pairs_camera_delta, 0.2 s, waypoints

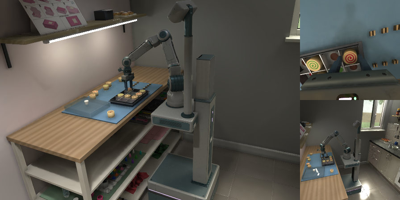R -174 -98 2037, 5 92 40, 56 -35 75, 52. Base. Camera 781, -6 -91 -40

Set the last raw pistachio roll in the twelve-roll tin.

position x=-3 y=-16 z=-6 | base forward=+0 left=+0 turn_left=+0.0
